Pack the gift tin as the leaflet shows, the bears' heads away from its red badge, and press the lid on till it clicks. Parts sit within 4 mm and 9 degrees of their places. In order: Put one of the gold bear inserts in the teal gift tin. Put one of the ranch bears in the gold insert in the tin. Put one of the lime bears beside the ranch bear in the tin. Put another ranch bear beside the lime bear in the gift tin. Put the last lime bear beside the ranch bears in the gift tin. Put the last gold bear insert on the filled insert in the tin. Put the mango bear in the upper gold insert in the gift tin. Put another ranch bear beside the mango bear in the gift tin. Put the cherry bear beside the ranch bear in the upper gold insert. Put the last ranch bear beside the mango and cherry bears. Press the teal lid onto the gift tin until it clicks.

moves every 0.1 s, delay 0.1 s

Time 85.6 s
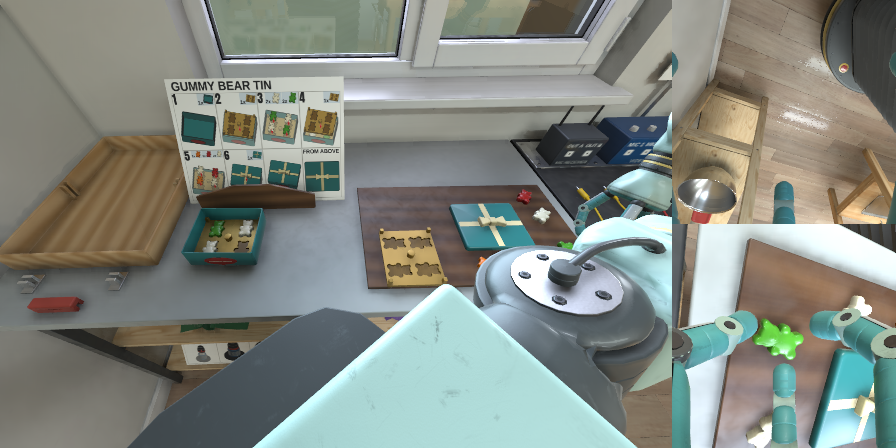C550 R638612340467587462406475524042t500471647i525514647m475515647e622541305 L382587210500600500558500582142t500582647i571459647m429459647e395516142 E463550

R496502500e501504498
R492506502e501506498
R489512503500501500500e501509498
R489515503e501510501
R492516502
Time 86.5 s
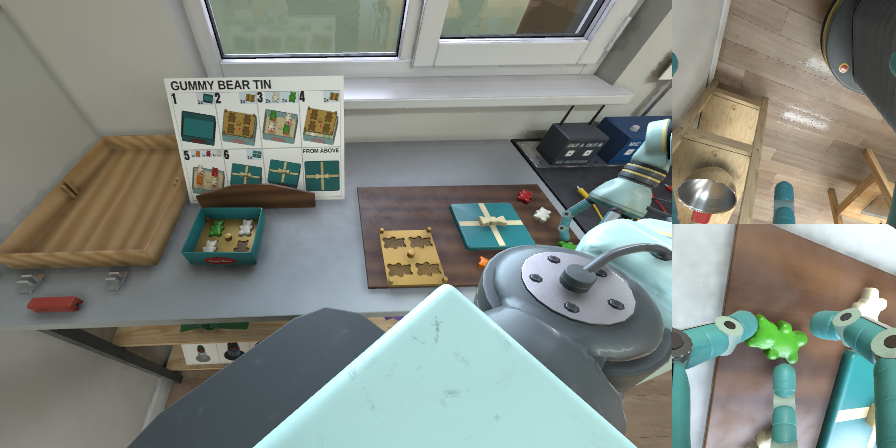C550 R634620342467587462406475525042t500471647i525514647m475515647e622546306 L382587210500600500558500582142t500582647i571459647m429459647e395515142 E463550

R500503499t500505500i496498500m503498500
Rt500505500m509495500
R499502499t500505500i495497500m506496500
Rt500505500i495497500m504497500
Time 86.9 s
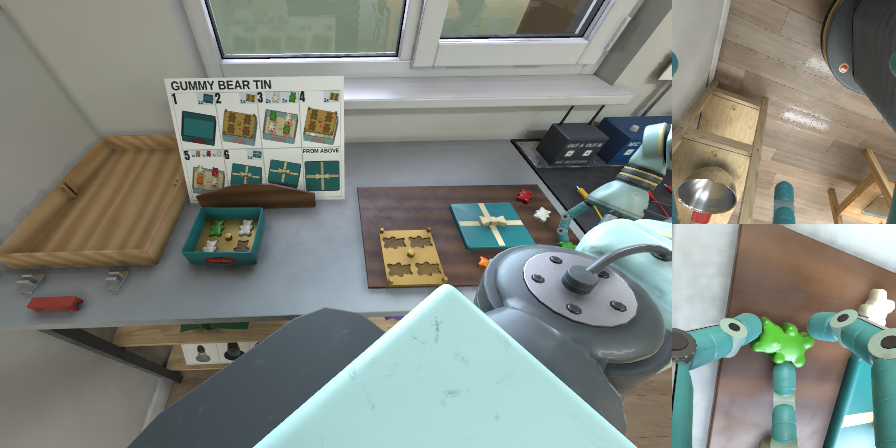C550 R635621342467587462406475525033t500476646i522513647m479512647e622546306 L382587210500600500558500582142t500582647i571459647m429459647e395515142 E463550

R499501500t500499500i495497500m500500499
Rt500501499i498499498m504497498
Rt500502499i497498498m506495497
hold
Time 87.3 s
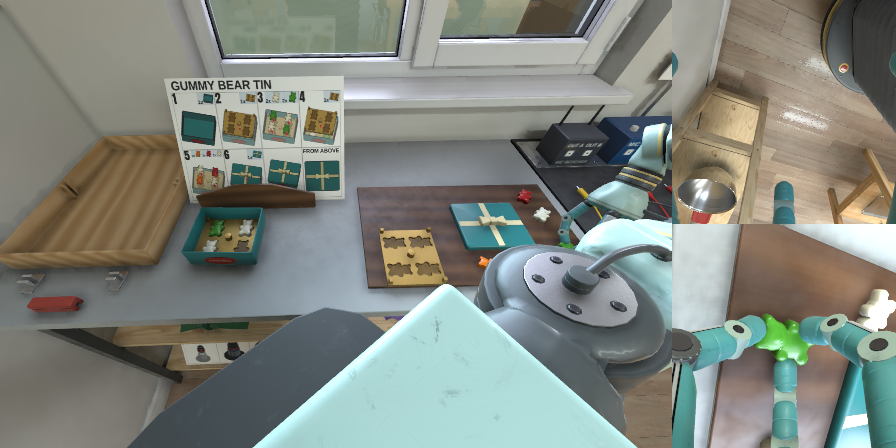C550 R635621342467587462406475525028t500477646i517510646m481512646e622546306 L382587210500600500558500582142t500582647i571459647m429459647e395515142 E463550

Rt500503499
hold
Rm503495499
hold
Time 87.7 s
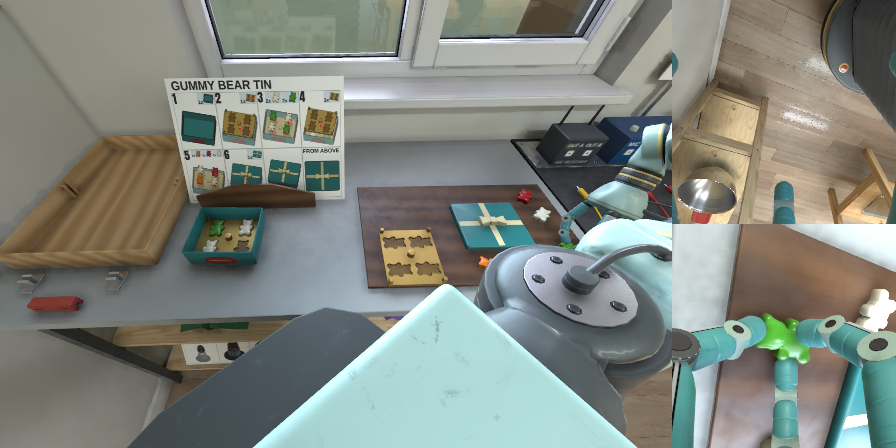C550 R635621342467587462406475525025t500477646i516509645m482512646e622546306 L382587210500600500558500582142t500582647i571459647m429459647e395515142 E463550

hold
R499498500
R499495500
R499492499
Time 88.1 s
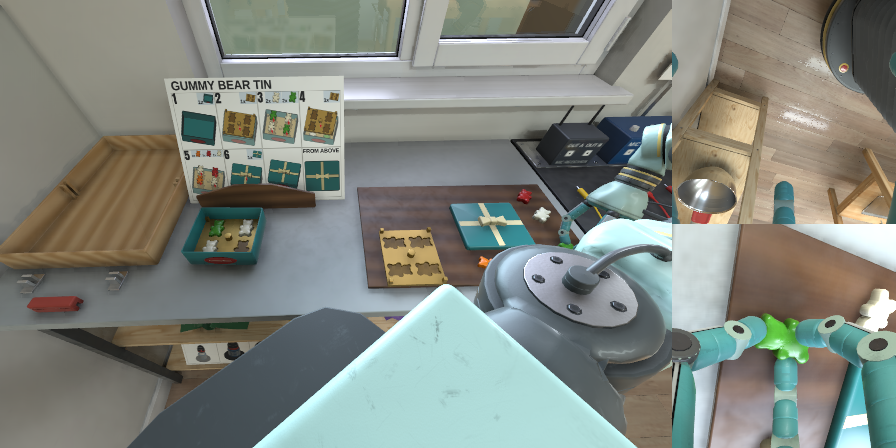C550 R635621342467587462406475525026t500477646i515509645m482512647e622546306 L382587210500600500558500582142t500582647i571459647m429459647e395515142 E463550

R500488498t500502500i501500500
R500483498m503495498
R499478499t500503499
R498471499501497500500
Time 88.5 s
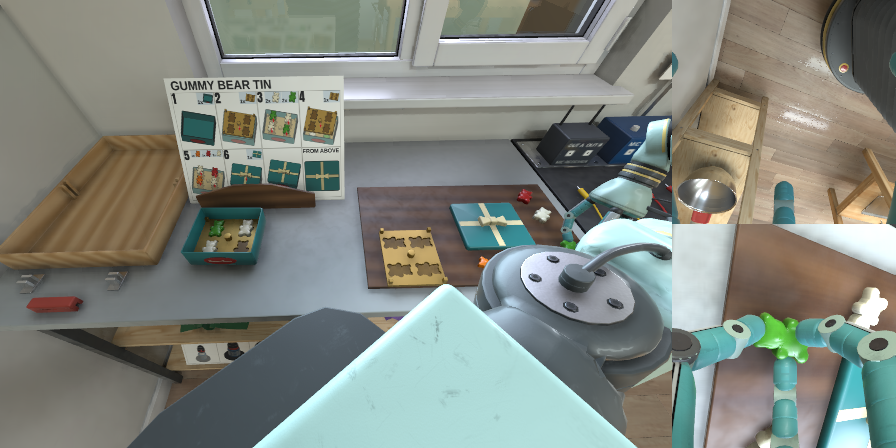C550 R634617342467587463406475525026t500476647i516509645m482511647e622543305 L382587210500600500558500582142t500582647i571459647m429459647e395515142 E463550

R495464499502493500500
R485455499504489499500e504475482
R472450499505487499500e504472477
R457454499505485499500e504477476
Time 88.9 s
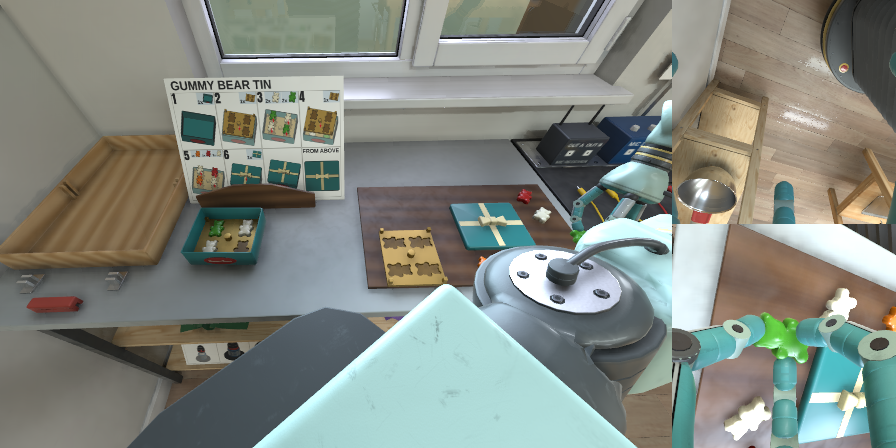C550 R632605342471588462404475516026t500476646i516509645m482511647e623536299 L382587210500600500558500582142t500582647i571459647m429459647e395515141 E463550

R446463499505484499500e503484481
R438476499504484499500e502493488
R434484500504484499500e502502494
R432491500504484499500
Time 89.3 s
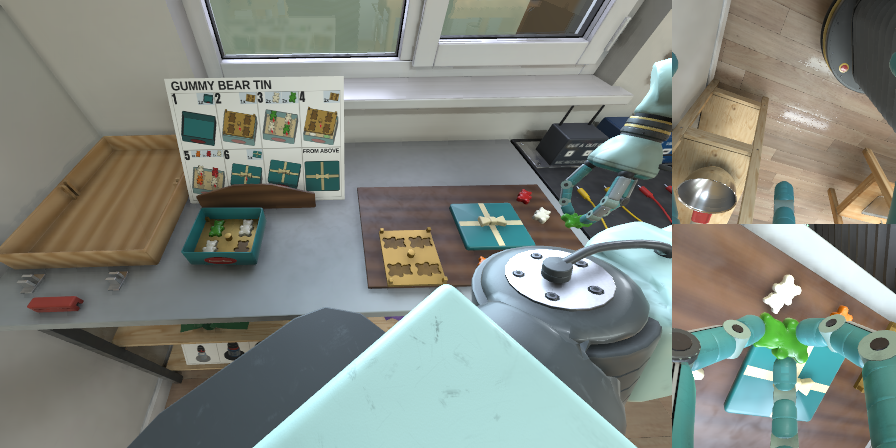C550 R614594342480591463403477496026t500476646i516509645m482511647e625532295 L382587210500600500558500582142t500582647i571459647m429459647e395515142 E463550

R431493500504484500500t500504499i499500500m502495499
R432495500503484500500
R431495500503484500500
R431496500502484499500m503495498
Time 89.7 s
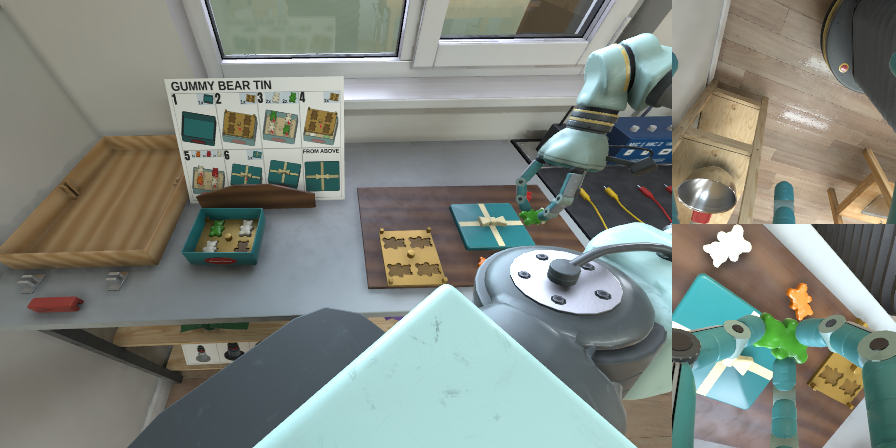C550 R591592343488592464405479477026t500477647i516509645m481511647e623535300 L382587210500600500558500582142t500582647i571459647m429459647e395515142 E463550

R431497499502483499500e486519542
R432498499502483499500
R432498500502484500500
R432498500501484500500
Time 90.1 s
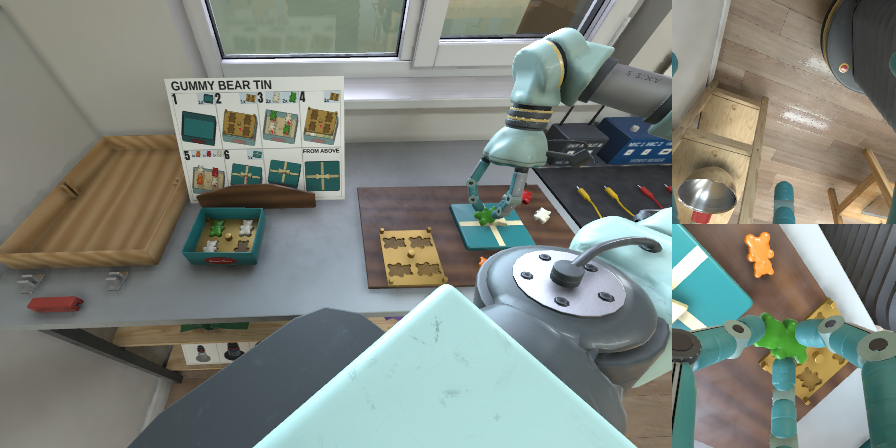C550 R568591343497594465411481458026t500476647i516509645m481511647e617541316 L382587210500600500558500582142t500582647i571459647m429459647e395515142 E463550

R432498500501484499500
R432499499500483499500
R431499499500483499500
R431499499500483499500
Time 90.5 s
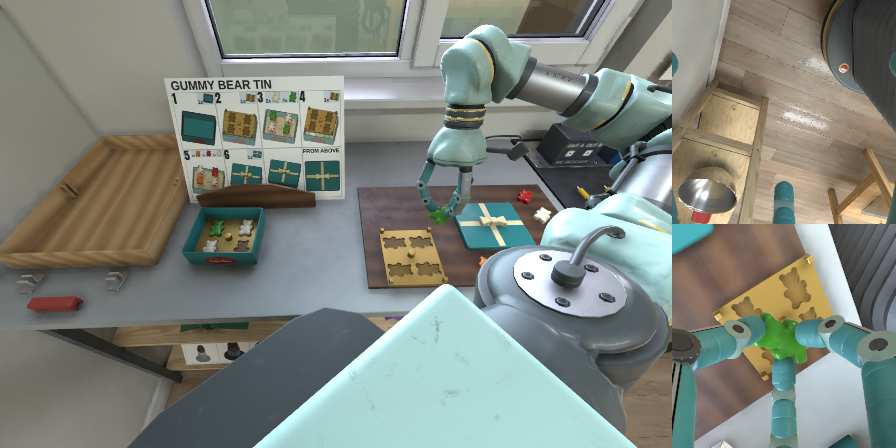C550 R547591343504594466419483443026t500476647i516509645m481511647e607547332 L382587209500600500558500582142t500582647i571459647m429459647e395515141 E463550

R431499499500484499500
R432499499500484499500
R432499500499484499500e423500541
R432498500499483498500
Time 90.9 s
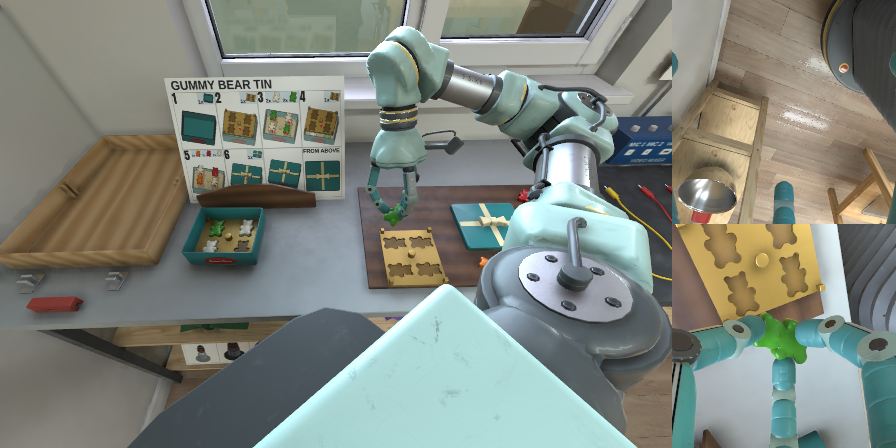C550 R521591343513594467433484427026t500476647i516509645m481511647e577554354 L382587209500600500558500582142t500582647i571459647m429459647e396515141 E463550

R432499500499483498500e421487528
R432500499499483498500e421487521 Le498498501
R432502500498484499500e422487515
R433506499498484499500e422492509
